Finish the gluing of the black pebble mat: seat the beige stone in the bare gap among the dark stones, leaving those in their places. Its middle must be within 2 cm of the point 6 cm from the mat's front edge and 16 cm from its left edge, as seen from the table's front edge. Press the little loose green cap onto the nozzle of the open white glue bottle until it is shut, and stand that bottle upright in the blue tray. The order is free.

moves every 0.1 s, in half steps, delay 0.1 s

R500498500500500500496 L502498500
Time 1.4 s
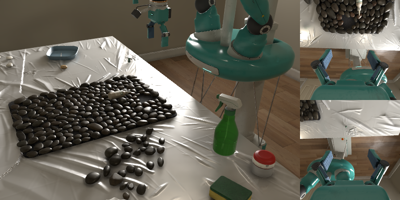C529 R475589646500600500453500588096e532524690 L505604548500600500453500588096e575535563

R479512492497500506500 L504498494
R446534477493500513492 L509498485
R422546469490500519500 L517498469
R417550467490500521496 L522498458
R417550467488500521500 L529496448
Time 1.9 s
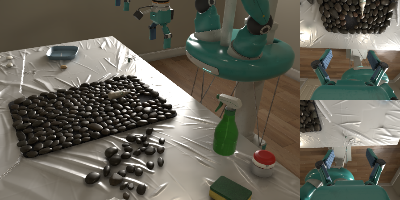C529 R462597641490599495453500588087e527527687 L508604543500600500453500588096e576535562

R417550467488500521495 L533496441
R417550467488500521500 L536496437
R417548465488500523496 L536498437
R417548467488500523500 L533498441
R417548467488500523496 L529496446
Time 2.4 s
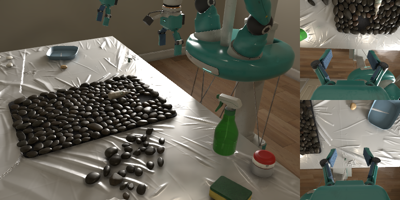C529 R439611632472595485453500588075e515536681 L517604526500600500453500588096e582536556

R417550467488500521500 L524496456
R417548467488500521495 L519498469
R417548467490500523500 L511498483
R417548467490500523496 L505496492
R419550467488500523500
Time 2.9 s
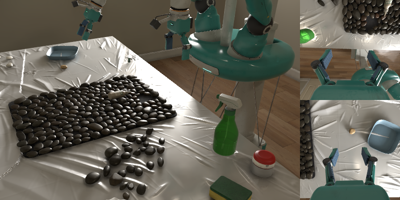C529 R417625622455586476453500588065e503551673 L522604517500600500453500588096e584537552

R419552467488500523500
R430548472490500517500 L502498502
R450542480495500510500
R463540485
R467542487
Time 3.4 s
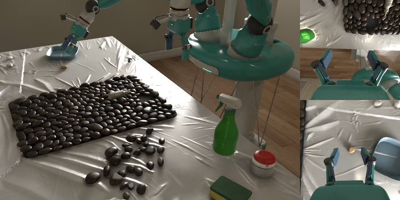C529 R399639615444577470453500588062e494574665 L522604517500600500453500588096e584537552

R477532492
R490514497
hold
hold
hold
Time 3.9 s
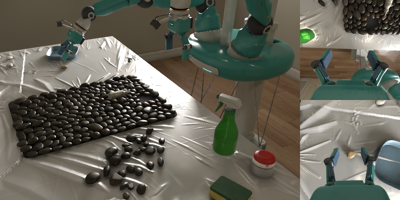C529 R394645614444577470453500588062e492588660 L522604517500600500453500588096e584537552

hold
hold
hold
R502492500 L502494502
hold
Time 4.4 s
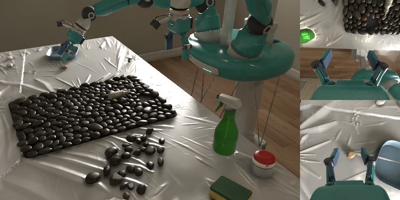C529 R394645614444577470453500588062e492588660 L522604517500600500453500588096e584537552

hold
hold
R504526504500500502494
R503556506
R502560504498500500500
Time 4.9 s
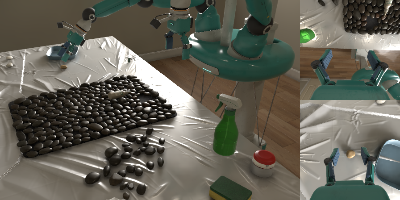C529 R395651614443577470453500588056e492589661 L522604517500600500453500588096e584537552

R502544500
R502520500
R502504502
hold
R502498500500500500469
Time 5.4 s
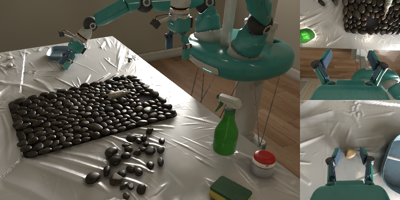C529 R395657614443576469453500588056e491594661 L522604517500600500453500588096e584537552

hold
hold
hold
hold
hold
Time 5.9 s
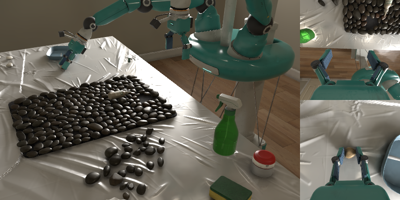C529 R395658614443576469453500588034e491593661 L522604517500600500453500588096e584537552

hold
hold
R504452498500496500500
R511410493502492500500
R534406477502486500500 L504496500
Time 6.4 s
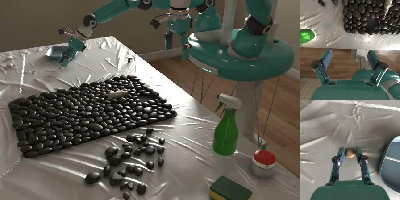C529 R396648613444576468450500587034e492586662 L521604517500600500453500588096e584537552

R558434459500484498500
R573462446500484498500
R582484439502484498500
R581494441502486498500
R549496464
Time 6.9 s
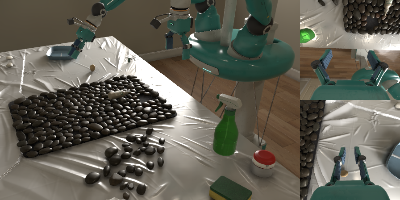C529 R413639601449577462439499579025e496569662 L522604517500600500453500588096e584537552

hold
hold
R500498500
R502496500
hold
